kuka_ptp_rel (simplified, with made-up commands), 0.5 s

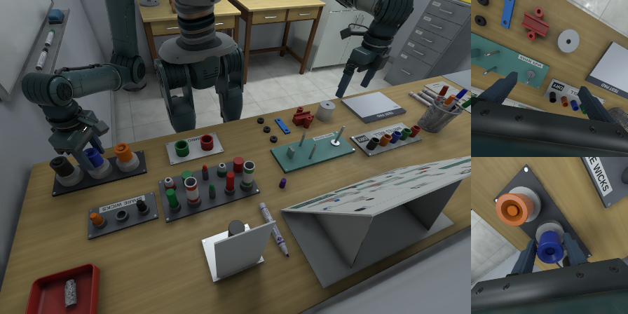R joints -3 7 43 110 8 -113 87, 263 -466 65, -1 -1 -100, 80 -59 0, 48. L joints 54 47 -57 95 67 -97 39, 480 270 178, 0 0 -100, 0 100 0, 110. Torso joints 508. Base. Camera 784 -370 531, -53 38 -75, 54 84 4

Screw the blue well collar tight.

R: PTP_REL {A1 -6.57, A2 7.92, A3 -6.12, A4 0.10, A5 11.31, A6 2.38, A7 -22.61}
L: PTP_REL {A1 -0.03, A2 0.00, A3 0.00, A4 -0.12, A5 0.01, A6 0.08, A7 -0.11}
